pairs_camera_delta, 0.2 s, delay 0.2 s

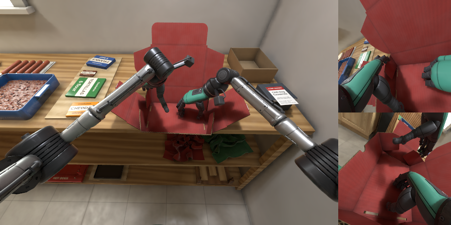R 89 12 639, 1 71 70, -96 -18 19, 53, tips 15 13 125, 21 81 125, 4 80 125, -12 82 122, -27 84 110. L -43 -47 590, 8 73 68, 44 59 -68, 96, tips 15 36 106, 21 -130 107, 4 -131 108, -12 -131 105, -31 -125 84. Base. Head 3 43. Camera 1344, 0 -68 -73

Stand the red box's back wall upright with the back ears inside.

R: position x=+1 y=+7 z=+6 rotation rx=-1.1 ry=+0.8 rz=-0.8 grip=+6 thumb thumb_x=+0 thumb_y=+0 thumb_z=+0 index index_x=+0 index_y=-1 index_z=+0 middle middle_x=-1 middle_y=+12 middle_z=+3 ring ring_x=+0 ring_y=+0 ring_z=+0 little little_x=+0 little_y=+0 little_z=+0 | L: position x=+1 y=+31 z=-8 rotation rx=-0.4 ry=+2.3 rz=+2.3 thumb thumb_x=+0 thumb_y=+0 thumb_z=+0 index index_x=+0 index_y=+0 index_z=+0 middle middle_x=+0 middle_y=+1 middle_z=+1 ring ring_x=+0 ring_y=+0 ring_z=+0 little little_x=+0 little_y=+0 little_z=+0 | base forward=+0 left=+0 turn_left=+0.0
